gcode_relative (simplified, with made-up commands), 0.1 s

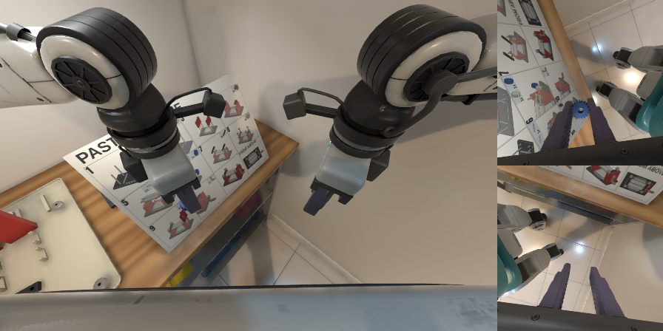R 301 -138 170, 0 0 -100, 84 -54 0, 37. L 305 116 168, 0 0 -100, -83 -56 0, 29. Base. Camera 145 -1 490, 61 -1 -80, -2 -100 0

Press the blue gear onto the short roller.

T2 G91 G1 X0.0 Y0.0 Z0.0 A0.0 B0.0 C0.0 S0.0
M100 (base) 1.8 0.2 3.7
